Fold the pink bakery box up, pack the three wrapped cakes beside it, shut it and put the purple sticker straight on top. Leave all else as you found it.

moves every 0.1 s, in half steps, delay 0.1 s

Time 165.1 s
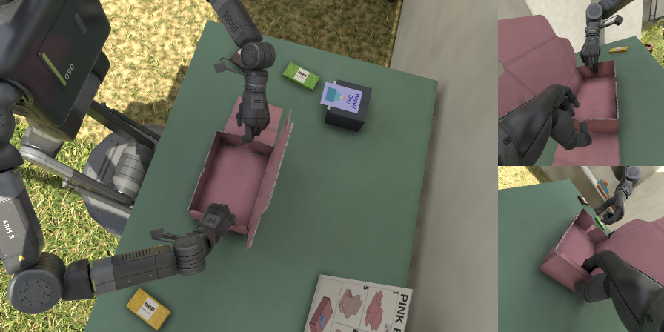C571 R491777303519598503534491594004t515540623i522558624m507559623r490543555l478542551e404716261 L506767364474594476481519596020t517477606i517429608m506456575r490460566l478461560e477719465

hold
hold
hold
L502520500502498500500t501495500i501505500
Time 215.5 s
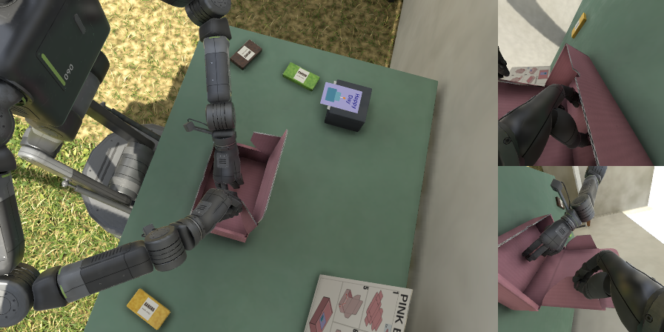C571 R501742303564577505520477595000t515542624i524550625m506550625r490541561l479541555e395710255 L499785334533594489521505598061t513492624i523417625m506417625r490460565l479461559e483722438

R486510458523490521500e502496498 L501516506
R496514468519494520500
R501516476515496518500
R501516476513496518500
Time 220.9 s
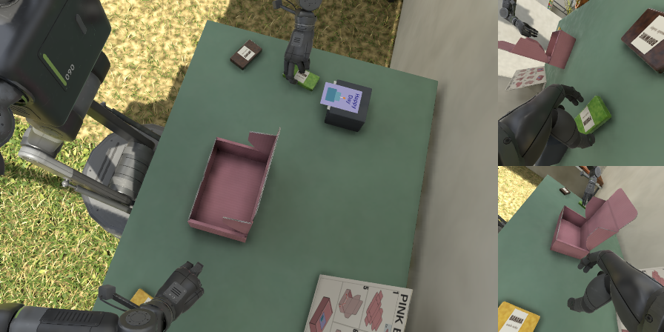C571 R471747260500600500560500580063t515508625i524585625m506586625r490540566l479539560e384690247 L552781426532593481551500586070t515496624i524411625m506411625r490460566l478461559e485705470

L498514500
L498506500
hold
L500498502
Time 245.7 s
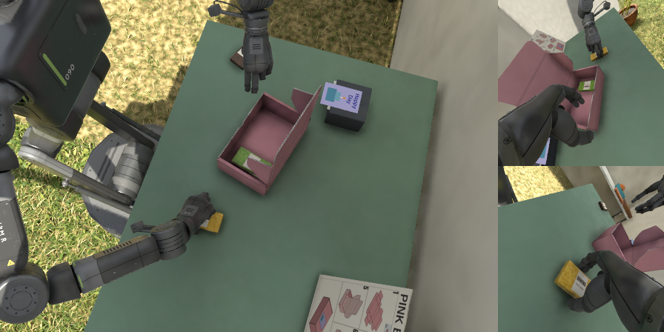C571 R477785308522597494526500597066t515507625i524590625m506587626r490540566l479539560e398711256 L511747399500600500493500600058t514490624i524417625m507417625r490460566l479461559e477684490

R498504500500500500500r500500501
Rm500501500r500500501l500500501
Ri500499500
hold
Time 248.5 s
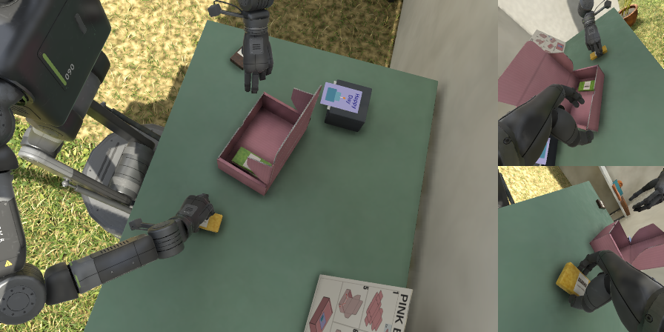C571 R477782308522597494528500596048t515514624i524576625m506577625r490542559l479541554e397709255 L511747398500600500493500600058t514490624i524417625m507417625r490460566l479461559e477684490

hold
hold
hold
R499460508500504500500
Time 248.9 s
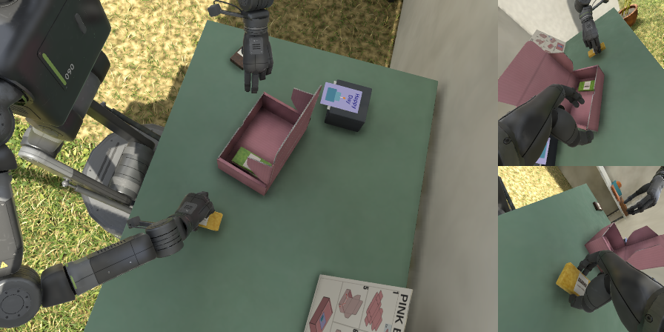C571 R477777308522597494528500596047t515514624i524576625m506576625r490542559l479541553e397708254 L511747399500600500493500600058t514490624i524417625m507417625r490460566l479461559e477684490

R497424519500506500500
R493412537500506500500t500506500m500497500
R491422554500506500500
R491424562500508500500
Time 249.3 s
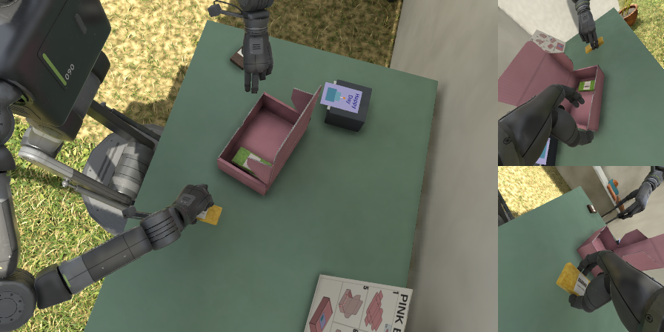C571 R477765312521597493531500595047t515514624i524576625m506576625r490542559l479541553e397704252 L511747398500600500493500600058t514490624i524417625m507417625r490460566l479461559e477684490

R493428564500508500500
R499434565500506500500
R507442566500506500500
R518454568502508502500
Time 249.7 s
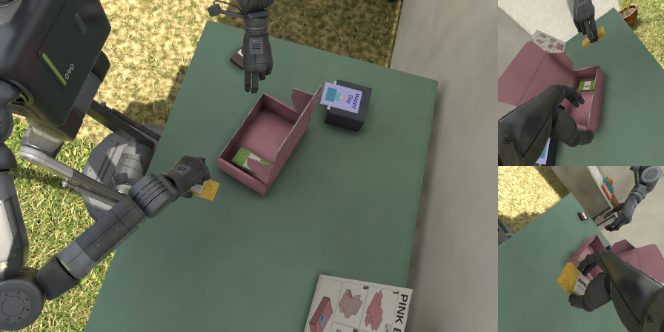C571 R476750325521597491536500593046t515515625i524576625m506576626r490542559l479541553e402704253 L511747399500600500493500600058t514490624i524417625m507417625r490460566l479461559e477684490

R526464569502508502500
R536476572500506500500
R547486574500506500500e584520553
R553494573500506500500e583516559
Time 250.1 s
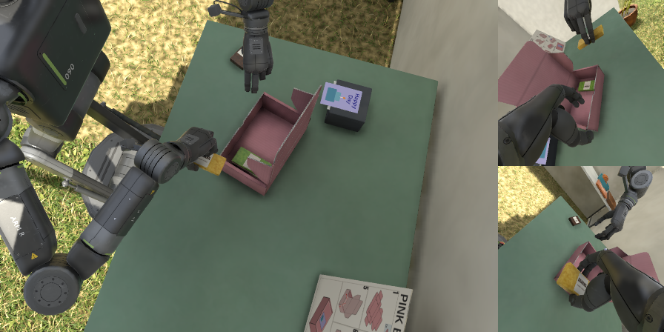C571 R481742340520598491541500591046t515515625i524576625m506576626r490542559l479541553e418709261 L511747399500600500493500600058t514490624i524417625m507417625r490460566l479461559e477684490

R557500573500508498500
R560508564500508498500
R562516554500506500500
R564528541502506500500
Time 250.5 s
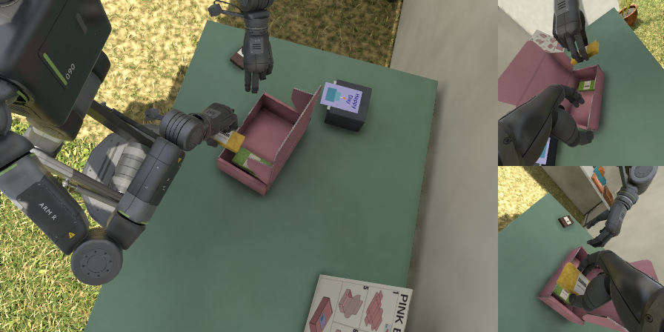C571 R494743356519598489546501589046t515515625i524576625m506576626r490542559l479541553e434712275 L512747399500600500493500600058t514490624i524417625m507417625r490460566l479461559e477684490

R567536533502506498500
R572546524500508498500
R575552516500508498500
R572554512502506498500
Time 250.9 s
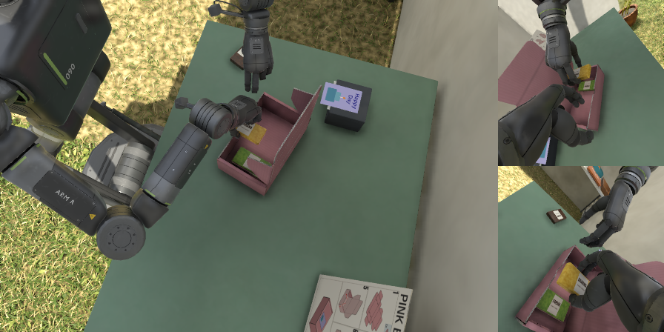C571 R509751364518598488550501586046t515515625i524576625m506576626r490542559l479541553e443715287 L512747399500600500493500600058t514490624i524417625m507417625r490460566l479461559e477684490

R568552511502506498500
R541532506
R512510500
hold
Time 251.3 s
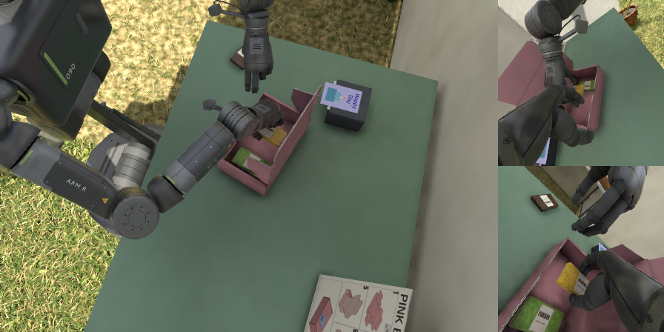C571 R523761367518598488554500584046t515515625i524576625m506576626r490542559l479541553e447716296 L512747399500600500493500600058t514490624i524417625m507417625r490460566l479461559e477684490

Rt501505500m500497499
hold
hold
hold
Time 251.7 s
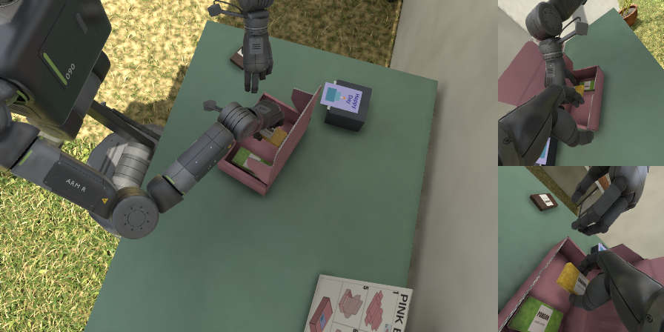C571 R523761366519598488554500584046t516515625i524576625m506576625r490542559l479541553e447717296 L511747399500600500493500600058t514490624i524417625m507417625r490460566l479461559e477684490

hold
hold
R495530497
R494564497
R494576499
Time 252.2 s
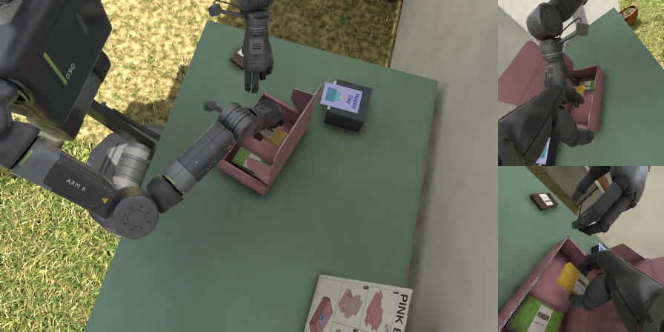C571 R523763366519598488554500584045t516515625i524576625m506575625r490542559l479541553e446718296 L512747399500600500493500600058t514490624i524417625m507417625r490460566l479461559e477684490

R496570501
R498556500
R498542498
R498530498
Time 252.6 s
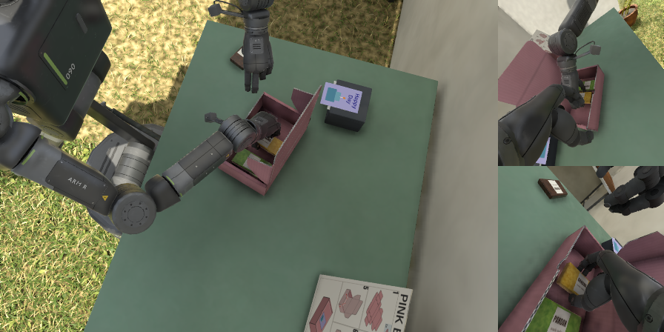C571 R523779366518598488554500584045t516515625i524576625m506575625r490542559l479541553e443723300 L512747399500600500493500600058t514490624i524417625m507417625r490460566l479461559e477684490

R498520498
R498508498
R498502498
hold
